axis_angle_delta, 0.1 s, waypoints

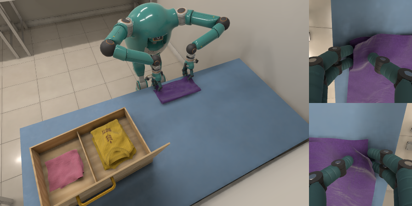R 478 -141 24, 19 4 -98, -98 -7 -20, 22, tips 0 -20 146, 12 19 147, -12 19 146. L 465 125 25, 21 -2 -98, 98 7 21, 22, tips 0 20 146, 12 -19 147, -12 -19 147. Base. Camera 1208 -562 1030, -50 28 -82, 42 91 5

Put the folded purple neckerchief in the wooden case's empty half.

right position: -1.7 -0.3 0.2; rotation: -0.06 0.99 0.08 3.3; gripper: 2.5; thumb: 0.0 -0.1 0.0; index: 0.0 0.1 0.0; middle: 0.0 0.2 0.0
left position: -1.7 0.2 0.1; rotation: -0.05 0.99 -0.10 3.5; gripper: 2.6; thumb: 0.0 0.0 0.0; index: 0.0 0.0 0.0; middle: 0.0 -0.1 0.0
base: 0.0 0.0 0.0
